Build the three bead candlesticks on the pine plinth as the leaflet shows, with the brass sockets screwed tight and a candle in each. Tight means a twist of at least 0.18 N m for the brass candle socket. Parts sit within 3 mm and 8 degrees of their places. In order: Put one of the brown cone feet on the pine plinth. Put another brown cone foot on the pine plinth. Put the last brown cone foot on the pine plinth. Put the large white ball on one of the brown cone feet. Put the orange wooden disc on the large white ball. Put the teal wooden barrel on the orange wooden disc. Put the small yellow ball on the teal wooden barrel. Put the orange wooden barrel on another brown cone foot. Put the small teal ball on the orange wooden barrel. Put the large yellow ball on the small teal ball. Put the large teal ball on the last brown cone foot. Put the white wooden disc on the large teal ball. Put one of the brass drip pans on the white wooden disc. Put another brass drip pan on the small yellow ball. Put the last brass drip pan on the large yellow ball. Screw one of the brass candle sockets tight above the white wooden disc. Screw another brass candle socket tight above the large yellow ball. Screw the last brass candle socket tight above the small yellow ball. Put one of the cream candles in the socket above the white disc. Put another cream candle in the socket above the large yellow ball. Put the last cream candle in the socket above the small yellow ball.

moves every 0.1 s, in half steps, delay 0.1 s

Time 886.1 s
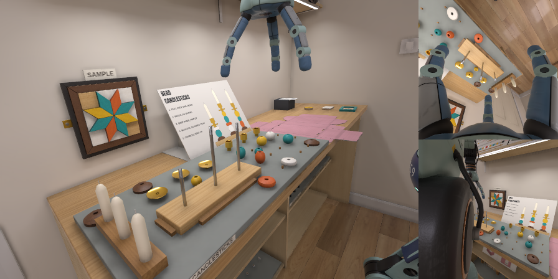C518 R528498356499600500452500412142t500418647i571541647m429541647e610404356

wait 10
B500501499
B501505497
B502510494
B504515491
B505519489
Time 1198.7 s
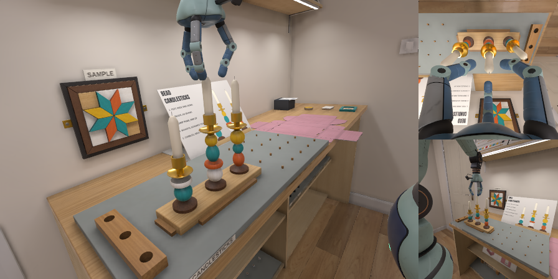C518 R498495363500600500404500471054t500464646i530517647m470517647e570403323

R568474433
R571494430
R560502443
R545504460
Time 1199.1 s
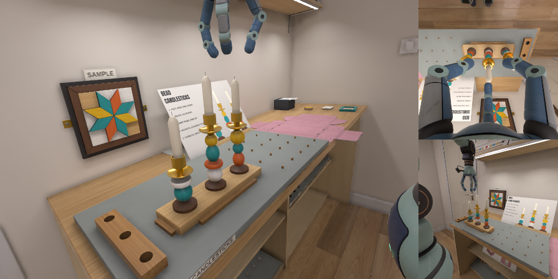C518 R512488350499600501404500471060t500463646i533519647m467519647e587399314

R522504479
hold
hold
hold
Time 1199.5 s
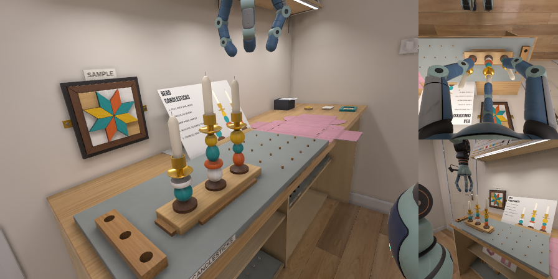C518 R518488345500600500404500471060t500463646i533519647m467519647e594399311

hold
hold
hold
R500500500
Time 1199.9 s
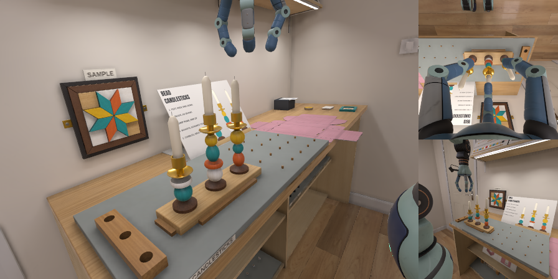C518 R518489345500600500404500471060t500463646i533519647m467519647e593399311

hold
hold
hold
hold
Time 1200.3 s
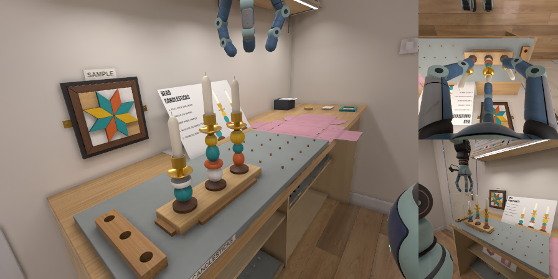C518 R518489345500600500404500471060t500463646i533519647m467519647e593399311

done
